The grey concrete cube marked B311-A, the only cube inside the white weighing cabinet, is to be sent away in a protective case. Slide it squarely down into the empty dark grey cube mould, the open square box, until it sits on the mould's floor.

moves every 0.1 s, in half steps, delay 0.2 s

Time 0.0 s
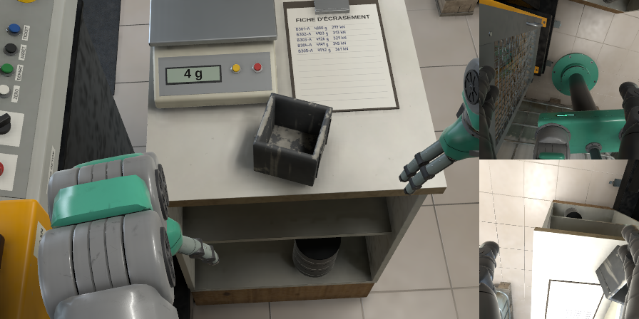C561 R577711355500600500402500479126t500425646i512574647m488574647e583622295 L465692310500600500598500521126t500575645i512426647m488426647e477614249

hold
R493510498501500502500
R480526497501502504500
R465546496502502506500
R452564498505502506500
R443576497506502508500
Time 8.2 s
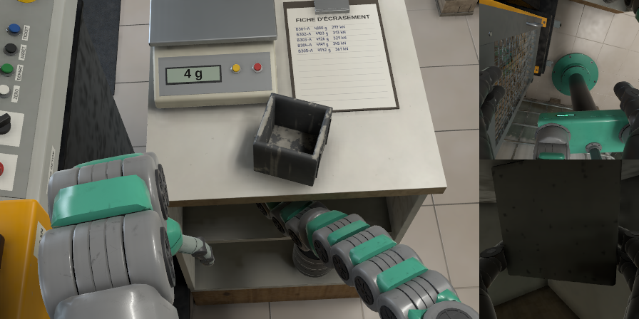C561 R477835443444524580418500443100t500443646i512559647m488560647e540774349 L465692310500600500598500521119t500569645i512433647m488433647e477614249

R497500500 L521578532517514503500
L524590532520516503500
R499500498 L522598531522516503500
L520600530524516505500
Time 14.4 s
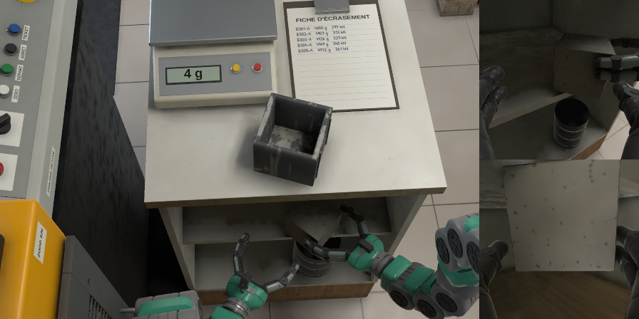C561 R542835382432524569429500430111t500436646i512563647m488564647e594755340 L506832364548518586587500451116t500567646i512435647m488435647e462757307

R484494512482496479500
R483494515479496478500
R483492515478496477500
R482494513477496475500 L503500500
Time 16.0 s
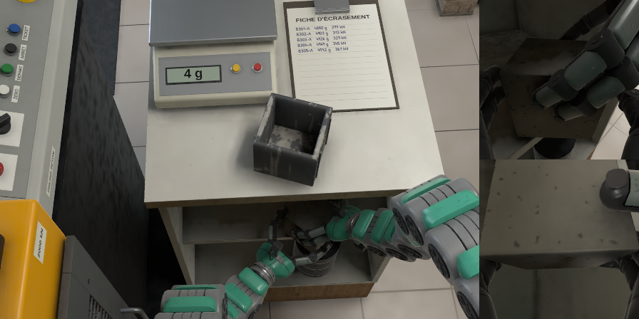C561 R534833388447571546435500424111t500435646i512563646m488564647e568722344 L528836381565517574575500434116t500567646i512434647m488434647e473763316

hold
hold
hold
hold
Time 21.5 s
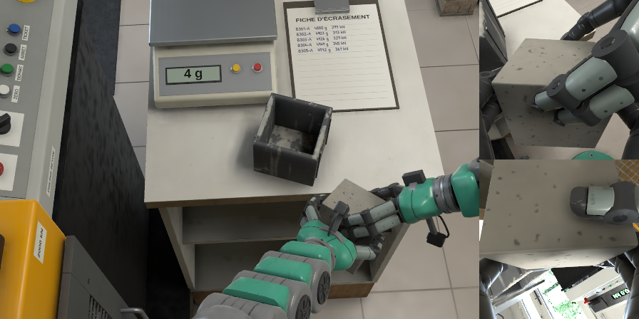C561 R541731348423563512448451430094t500444645i512555647m488555647e575644297 L536731343545564562581499441094t500555646i512444647m488444647e476644262

R457422554525496494500e478474487 L458430551523494491500
R458442571524490492500e483488515 L461452566523490488500
R460460584525486489500e489500543 L465472578522486486500
R465476590523484488500e494510559 L469488587522482486500
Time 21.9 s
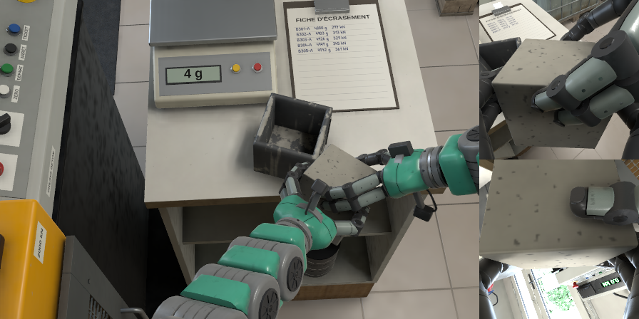C561 R532713355425563521447464423094t500444645i512555647m488555647e568636288 L528713350547553571581505442094t500555646i512444647m488444647e465643256

R467488594523482488500e501516569 L472498590521480485500
R468490595523482488500e506520572 L475500591521480485500
R470492594523482488500e509526573 L475502591522480486500e506556562
R473498584522484489500e510528567 L479510583521482487500e509558560
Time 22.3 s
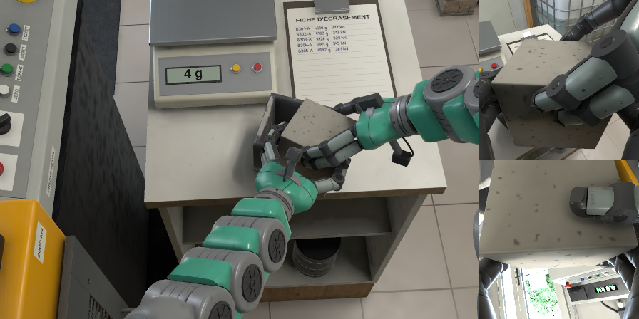C561 R525708374429567522455481413094t500444645i512555647m488555647e566638300 L521710368543536583588504453094t500555646i512444647m488444647e461652266

R478508571518486491500e511530559 L482518567516486488500e510556555
R487518549514490495500e507526544 L490526547511490492500e508550541
R494526526509496499500e501520524 L495530524506494495500e506540528
R499518508e496512508 L500522507e502526516
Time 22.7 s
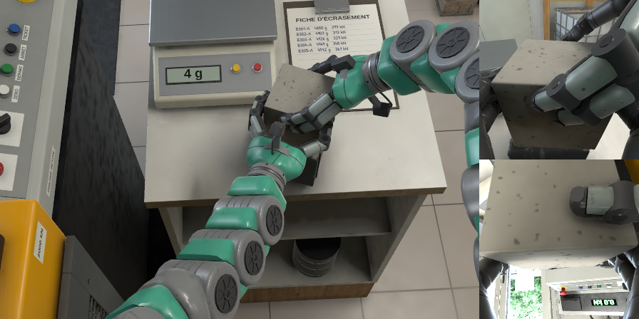C561 R519709392433571522465496406094t500444645i512555647m488555647e568644315 L516712386534521592594501465094t500555646i512444647m488444647e462664278

R501506502e496504501 L500510500e500512507
Re497498500 L502500499e501502502
Le501498502
hold
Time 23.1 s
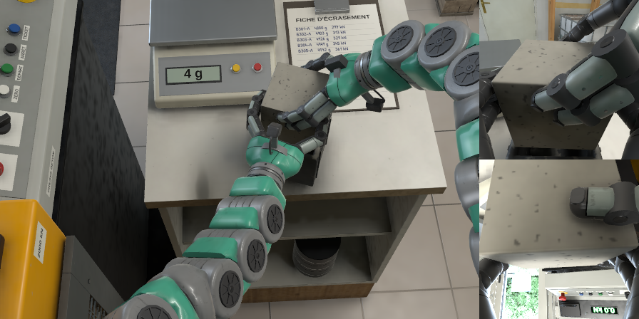C561 R518714395433571522467499406094t500444645i512555647m488555647e568648318 L515717389532518593594500467094t500555646i512444647m488444647e462670282

R500494500499498498500 L500496497496500498500
R498496501492496496500 L500496497489496495500
R498498504488496494500 L500500500486496495500
R498504507489498495500 L500504503488498494500
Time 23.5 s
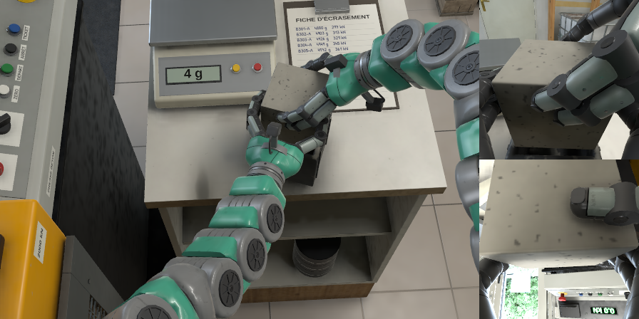C561 R518714395434572521468498405094t500444645i512555647m488555647e569648319 L515717389532519593595498468094t500555646i512444647m488444647e463669281

R498506507493500498500 L498508504492500496500
R501506504496500498500 L498508501
R499502506 L497506502
R498498507 L496502505499500498500
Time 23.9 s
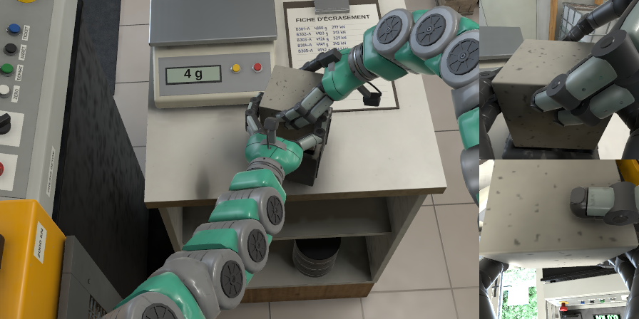C561 R517716396436576514469492405094t500444645i512555647m488555647e572651325 L515719390531525592595493469094t500555646i512444647m488444647e464667282

R499496508 L498500507500500500500
R499494506504500502500 L498498504503500500500
R501496502508500504500 L498500501507500502500
R502498496509500506500 L500502497509500506500
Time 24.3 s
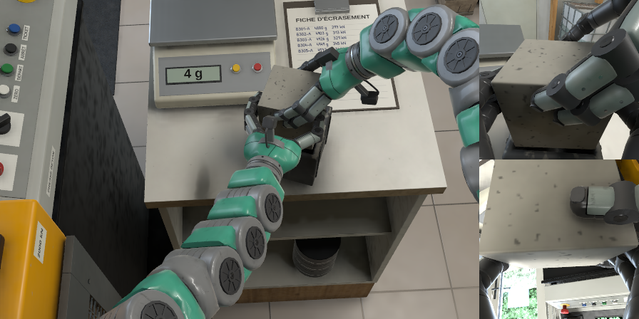C561 R516717398436576514469492405094t500444645i512555647m488555647e573653327 L514720392531525592595493470094t500555646i512444646m488444647e464668283

R502498493512500506500 L501502494512500506500
R504498492512500506500 L502502493511500505500
R504498495510500503500 L504504495508500504500
R503504498507500502500 L502508496
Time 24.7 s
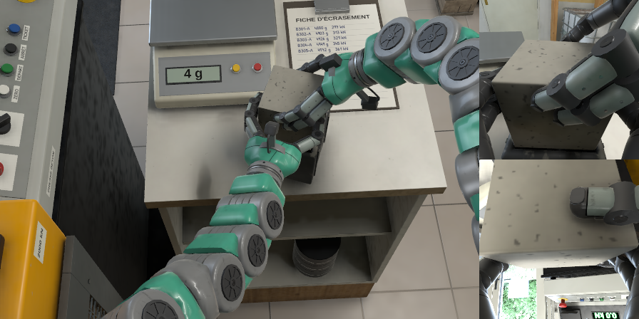C561 R516718397433572519469496405094t500444645i512555647m488555647e571652324 L514721391530520593595498469094t500555646i512444647m488444647e464671283

R502504499 L500506497503500500500
hold
hold
hold
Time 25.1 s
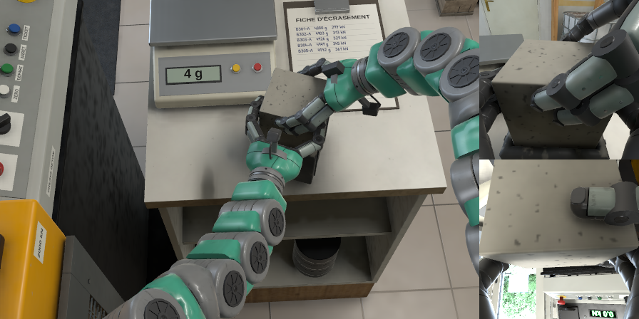C561 R517720396432570521470499405094t500444645i512555647m488555647e569652321 L515723391530518594595501469094t500555646i512444647m488444647e464673284

R500508500 L500510500
R500522500 L500524500
R500530500 L499532498
R502530499 L500532497
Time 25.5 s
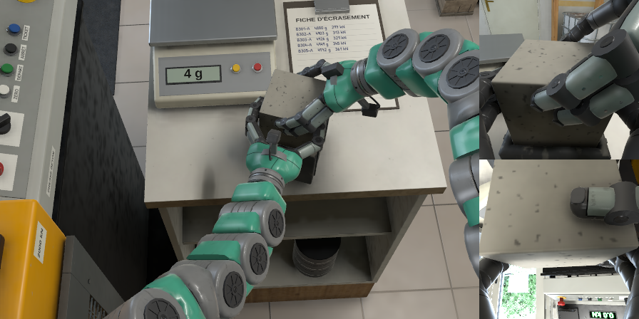C561 R517722396432570521470499405094t500444645i512555647m488555647e569652321 L515725391530518594595501469094t500555646i512444646m488444647e463674284

R502526499 L502530499
R502520499 L502524499
R500508500 L499512498
R500498500
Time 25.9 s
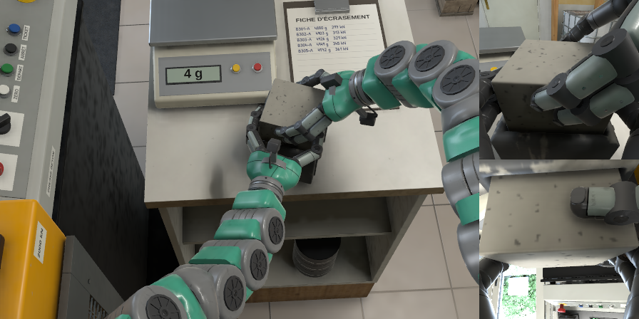C561 R517728396432570521470499405094t500444645i512555647m488555647e568656323 L515732391530518594595501469094t500555646i512444646m488444647e463679286

hold
hold
L500500497t500484500i500513501m500513501
Lt500501500i500500501m500500501
L499498496i500499500m500499500
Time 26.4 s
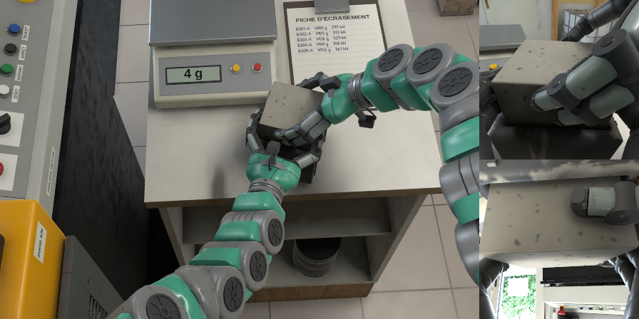C561 R517730396432570521470499405094t500444645i512555647m488555647e567657323 L515733391530518594595501469094t500555646i512444647m488444647e463681287

L498496494t500502500i500499500m500499500
L498498494t500502500i500499500m500499500
L499498491t500502500i500498500m500498500
L495494484t500509500i500492500m500492500e499486491
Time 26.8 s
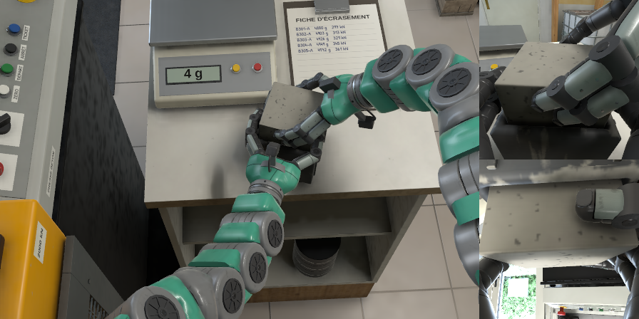C561 R517730396432570521470499405094t500444645i512555647m488555647e567657323 L514733390530517594595501470099t500557646i512442647m488442647e462680287

R503490500 L492492472500498500500t500512500i500489500m500489500e495480484
R503492500 L489490458500496500500i500492500m500492500e491480474
R503494498 L485484452498494501500t500504500i500498500m500498500e487476465
R503494498 L485476449490494503500e498450457
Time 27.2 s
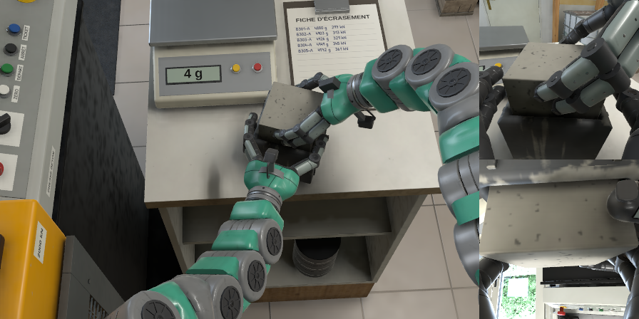C561 R517730397432570521470499405094t500444645i512555647m488555647e567657323 L513731385529517594596501471119t500568646i512432647m488432647e462678284

R502496499 L486468451481494504500e518418450
R503496500 L486456458475494506500e538392447
L488452467469494508500e555382447
R503490498 L492446479466496508500e567384453
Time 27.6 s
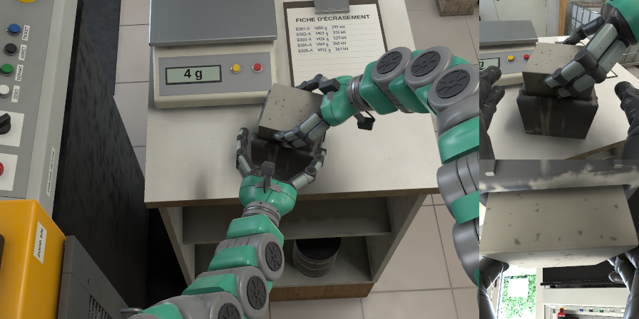C561 R517732397432570521470499405094t500444645i512555647m488555647e567658324 L510726375524526594597501475121t500570646i512432647m488432647e462667276

R503490498 L496450488468500506500e571400465
L501466494478500504500e550438481
Le522478493
hold
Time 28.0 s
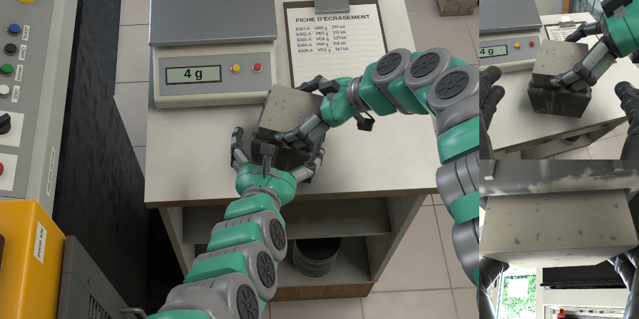C561 R517732396432570521470500405094t500444645i512555647m488555647e567658324 L508716371520547586597501477121t500570646i512432647m488432647e474645266

hold
R500498500t500525499i500481500m500480500
R500500500t500508501i500494501m500493501
Rt500499500i500501500m500501500
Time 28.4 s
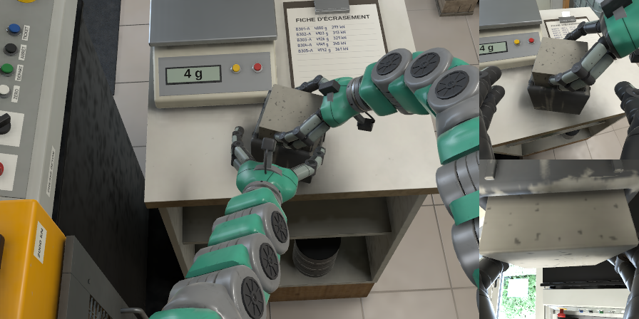C561 R517732397432570521470500405094t500444645i512555647m488555647e567658324 L508716370520549585597500477121t500570646i512432647m488432647e477642265

R503490498t500499500i500501500m500501500
R506496498t500490499i500507499m500509499
R508494497t500488500i500512500m500512500
R514482495t500488500i500513500m500513500
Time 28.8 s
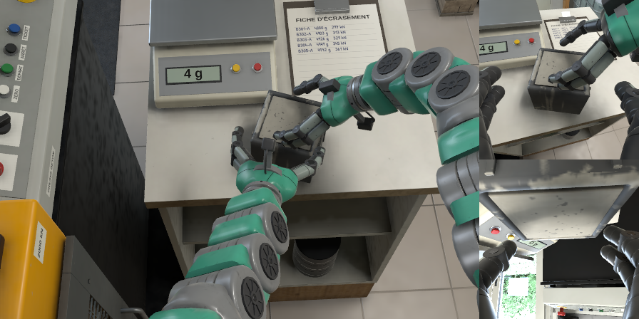C561 R517731397432570522470500405094t500444646i512556647m488555647e567658323 L508716370520549585597500477121t500570646i512432647m488432647e477642265

R524470492t500492500i500508500m500508500
R535456490
R542444486500500500500
R548438485
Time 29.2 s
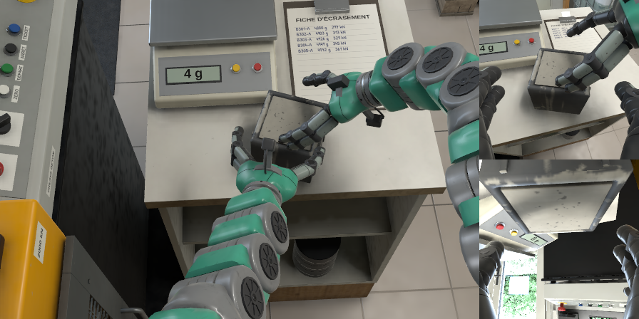C561 R521726395432570522469500405121t500431645i512569647m488569647e568655322 L508716371520549585597500477121t500570646i512432647m488432647e477642265

R550436483
R547444486
R538456487
R524472492
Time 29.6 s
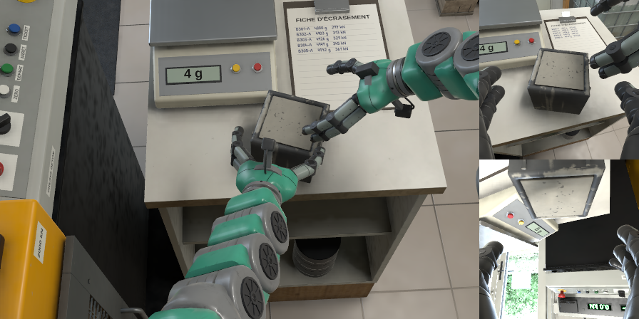C561 R531713392432570523469501405122t500430645i512569647m488569647e574647316 L508716370520549585597500477121t500570646i512432647m488432647e477642265

R515484497
R507492500
hold
hold
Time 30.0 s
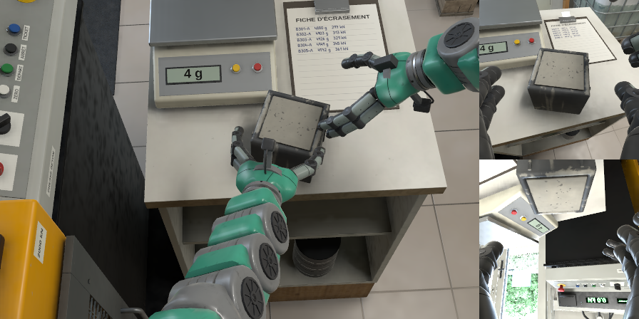C561 R535708390432570522469500405122t500430645i512569647m488569647e577643314 L508716370520549585597500477121t500570646i512432647m488432647e477642265

hold
hold
hold
hold
